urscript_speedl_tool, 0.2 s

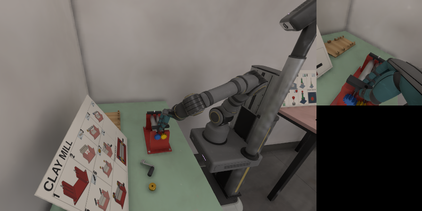R 30 396 531, -38 93 -4, -19 -3 98, 9, tips 12 27 104, 17 48 106, 4 49 105. Base. Camera 536, 2 48 88, 100 -5 0

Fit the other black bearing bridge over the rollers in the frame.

speedl(in_tool([-0.002, 0.000, 0.005, 0.00, 0.00, 0.00]), a=5)
rq_move(255)
set_thumb([0.000, 0.000, 0.000])
set_index([0.000, 0.000, 0.000])
set_middle([0.000, 0.000, 0.000])
set_base([0.000, 0.000, 0.00])
